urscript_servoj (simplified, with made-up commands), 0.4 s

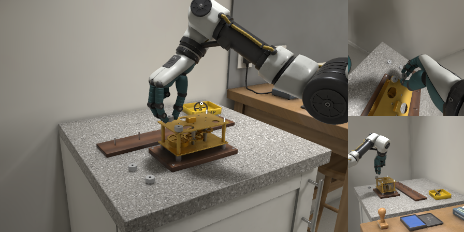R joints 33 23 87 53 -98 -49, 534 -287 996, 0 0 -100, 53 85 0, 12, tips 15 33 124, 24 62 125, 6 59 126, -10 42 57, -22 41 52. Torso joints 440. Base. Camera 200 306 1227, 45 -83 -32, -88 -48 0
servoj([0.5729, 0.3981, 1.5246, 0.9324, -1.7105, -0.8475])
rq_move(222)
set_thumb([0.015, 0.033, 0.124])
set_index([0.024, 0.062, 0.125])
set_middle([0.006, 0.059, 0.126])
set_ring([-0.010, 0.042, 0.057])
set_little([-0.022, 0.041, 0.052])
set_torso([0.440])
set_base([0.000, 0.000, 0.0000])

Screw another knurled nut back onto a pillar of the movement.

servoj([0.8644, 0.3737, 1.0254, 0.9165, -1.8177, -1.3284])
rq_move(253)
set_thumb([0.016, 0.041, 0.122])
set_index([0.023, 0.058, 0.124])
set_middle([0.006, 0.056, 0.124])
set_ring([-0.011, 0.043, 0.057])
set_little([-0.021, 0.040, 0.053])
set_base([0.000, 0.000, 0.0004])
